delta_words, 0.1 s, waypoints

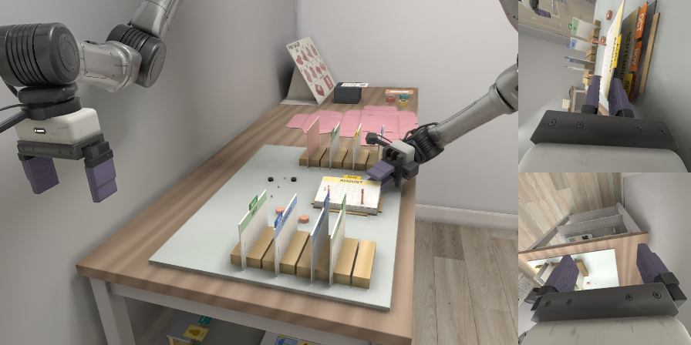R -269 219 491, 0 100 0, -94 0 34, 94. L 251 398 839, -81 24 -53, 10 96 27, 18. Base. Camera 1224, -2 40 92, 100 6 0

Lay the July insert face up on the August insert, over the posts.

R right 0 L right 22 up 10 away 11 tipnear 1 B501500500
